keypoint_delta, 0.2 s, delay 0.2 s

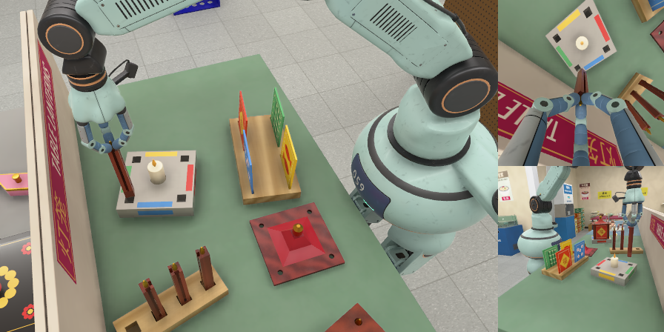R -261 587 526, -2 100 -1, 47 0 -88, 4, tips 0 -10 146, 8 5 146, -9 5 146. Base. Camera 1630, 0 78 62, 100 -1 0

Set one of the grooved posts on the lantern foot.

R483509596506499499497499505t500510495i488493493m512493493 B500500500
